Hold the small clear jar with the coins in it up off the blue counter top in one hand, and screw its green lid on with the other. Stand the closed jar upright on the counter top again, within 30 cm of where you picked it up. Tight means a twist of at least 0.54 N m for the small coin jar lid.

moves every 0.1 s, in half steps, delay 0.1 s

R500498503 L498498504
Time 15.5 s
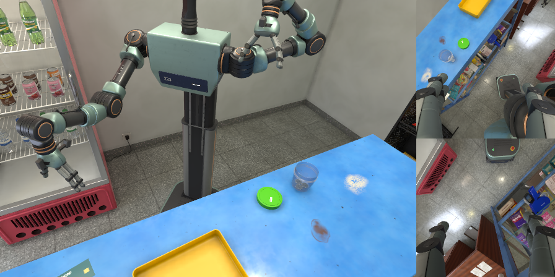C540 R384679393500600500595500470126t500425646i512574647m488574647e407645465 L554594471488590458413511548126t500575645i512426647m488426647e615591526

R500492503 L498492504e500494500
R500480503e500480500 L500480503e500480497
R500466503e500466500 L500466503e500466497
R500462503e500460500 L498462504e502462496
R498468504e500468500 L498470504e502470496
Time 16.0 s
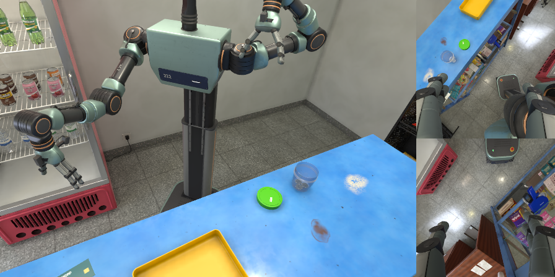C540 R384674393500600500595500470126t500425646i512574647m488574647e407641465 L554588470488590458413511548126t500575645i512426647m488426647e615587526

R498486504e500486500 L498486504e502486496
hold
hold
hold
hold
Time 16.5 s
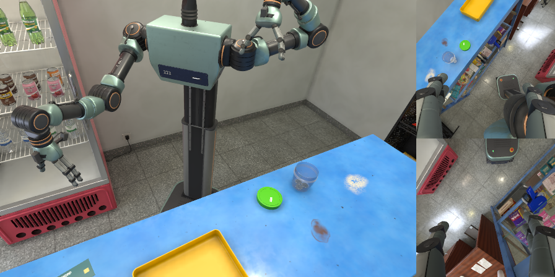C540 R384671393500600500595500470126t500425646i512574647m488574647e407637465 L554586470488590458413511548126t500575645i512426647m488426647e615583526

R502484496493496498500t500504500i500496500m500496500 L502500496503504494500t500496500i500504500m500504500
R505470485485492495500t500512500i500488500m500488500 L505506482509508489500t500488500i500512500m500512500
R510446469475484491500 L510516461516514479500t500488500i500512500m500512500
R517426457466476488500t500510499i500489499m500489499 L515526440522520471500t500493500i500501500m500501500
R524414453457470486500t500507499i500490499m500490499 L519536427525524465500t500495501i500503501m500503501
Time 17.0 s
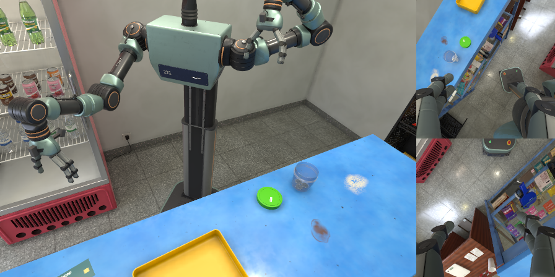C540 R386663388505599487597492479109t500436646i512562647m488562647e406636465 L556588465495594467419515556109t500564646i512437647m488437647e616578520

R533414456451462483500t500506500i500489500m500489500 L522546422528528463500t500502500i500503500m500503500
R545430466448456480500t500506500i500495500m500495500 L525554422527532464500t500500499i500504499m500504499
R555448474447452478500t500506500i500496500m500496500 L528560422525534465500t500499499i500503499m500503499
R561472481448450477500t500499500i500497500m500497500 L532564420524534467500t500492501i500504501m500504501
R564488487448450477500t500506501i500490500m500490500 L535566421521534470500t500482502i500512502m500512502
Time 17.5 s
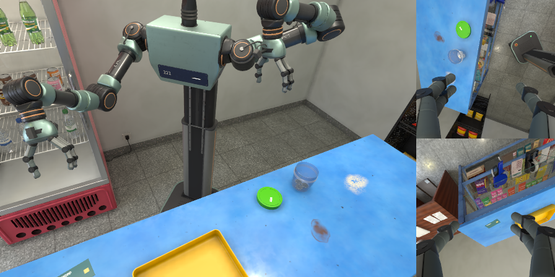C540 R399645376534581452594476525090t500445645i512552646m488552646e402638468 L564603443521597491444520580105t500562646i512440647m488440647e615565496

R570500492444452475500t500503500i500499500m500499500 L537570422519534471500t500499500i500502500m500502500
R574508497440456474500t500506500i500497500m500497500 L538572423516534474500t500496500i500505500m500505500
R578514504437464474500t500501499i500504500m500504500 L542574425516536476500t500509498i500494498m500494498
R579518511436472472500 L545576428515536478500t500506499i500495499m500495499
R579520520437484471500t500499500 L548576428513538479500
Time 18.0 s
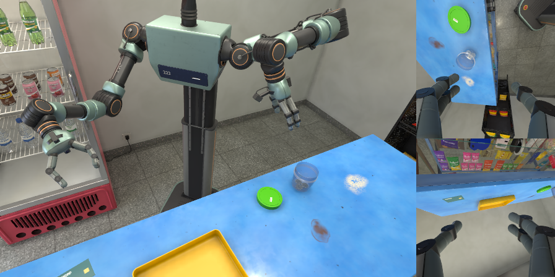C540 R419645374569539439570484570083t500449646i512549647m488549647e402651477 L575623422542591499476512596095t500557646i512444647m488444647e610562477

R567518522444496473500 L549574429512538481500i500497500m500497500
R546514523458504479500 L549570435511536482500
R525508518474506486500 L543560446509532483500
R511504512486504494500 L530544461506524489500
L518526475504516493500
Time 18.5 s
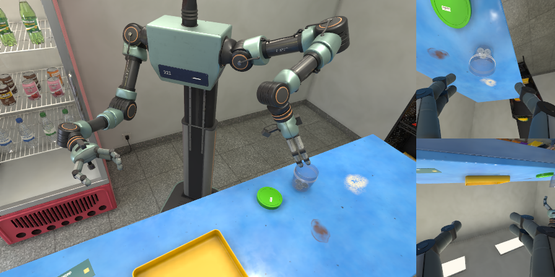C540 R432649378574501432568500574085t500448646i512550647m488550647e412666491 L588642404555583495508501600103t500561646i512440647m488440647e607565463

L507510490500510497500
L501500499499504499500
hold
hold
hold
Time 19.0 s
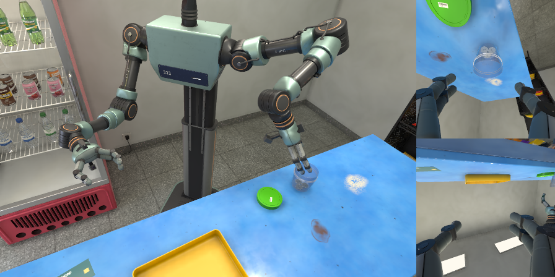C540 R433649378574500432568500574085t500448646i512550647m488550647e413667492 L589644402557582492514500599104t500561646i512440647m488440647e606566461

hold
L500496506
R498496504 L500494508
hold
hold
hold
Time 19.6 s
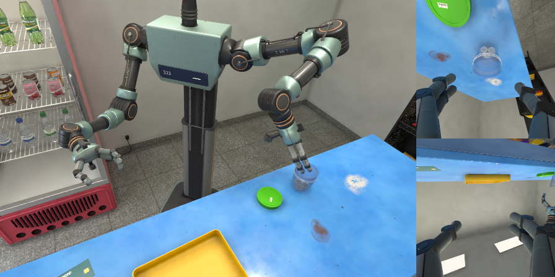C540 R433649378574500432568500574085t500448646i512550647m488550647e413667492 L589644402557582492514500599104t500561646i512440647m488440647e607567461

hold
L506504503500496500500t500493500i500505500m500505500
R498498504 L514516500500490500500
L525530501500482500500
L532542503500478500500t500498500i500504500m500504500
L530550502500482500500
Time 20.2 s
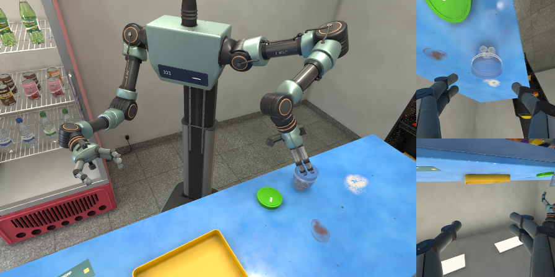C540 R432649378574500432568500574085t500448646i512550647m488550647e413667492 L592648402557582497506500600093t500555646i512444647m488444647e607569460

L524552502499486499500
L514546503i500502500m500502500
L505540506t500493500i500507500m500507500
L501526507t500501500i500501500m500501500
L501516507t500494500i500505500m500505500
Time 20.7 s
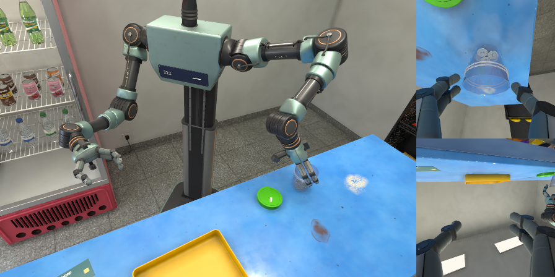C540 R433649378574500432568500574085t500448646i512550647m488550647e413667492 L598661402558582502496500600088t500553646i512448647m488448647e606573455

Lt500503500i500497500m500497500
L500500503
hold
hold
Lt500494500i500504500m500504500
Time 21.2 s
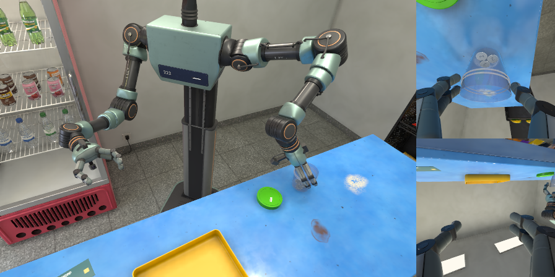C540 R433649378574500432568500574085t500448646i512550647m488550647e413667492 L598664402558582502496500600088t500553646i512448647m488448647e605573455

Lt500486500i500512500m500512500
hold
Li500512500m500512500
Lt500503500i500502500m500501500
Lt500495500i500507500m500505500
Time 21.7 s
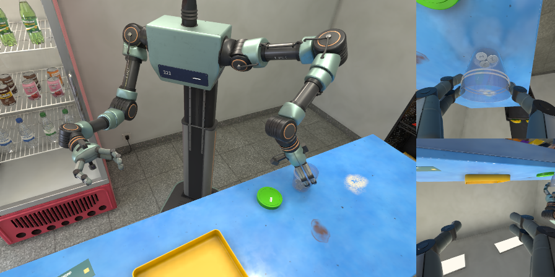C540 R433649378574500432568500574085t500448646i512550647m488550647e413667492 L598664402558582502496500600072t500545646i512455647m488456647e605573455

Lt500487498i500511499m500509499
Lt500483498i500512499m500510499
L500496506t500481497i500516498m500514498
L500488506t500481497i500517498m500515498
L498478504
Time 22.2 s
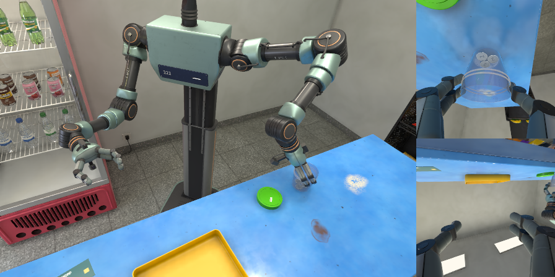C540 R433649378574500432568500574085t500448646i512550647m488550647e413667492 L598664402558582502496500600070t500545646i512456647m488458647e605574455

L494462503
L487444504
L477432505499496501500
L471432510497490503500
L468446519496476504500
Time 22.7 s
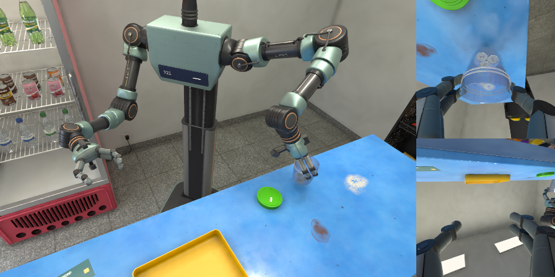C540 R433649378574500432568500574085t500448646i512550647m488550647e413667492 L595653402557582502495501600069t500544645i512457647m488459646e605569457

L469462529493460507500
L472476534488444508500
L475486540488432508500
L475494540490430507500
L472496540490428507500
